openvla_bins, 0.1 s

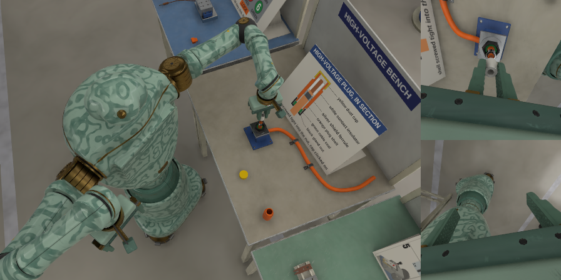R -223 232 836, 4 44 90, -58 74 -34, 110. L 196 -92 1203, 4 44 90, -95 29 -10, 17. Base. Camera 2075, -4 -44 -90

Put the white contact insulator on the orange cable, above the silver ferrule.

128 128 128 128 128 128 255 128 130 132 128 128 128 0 128 128 128
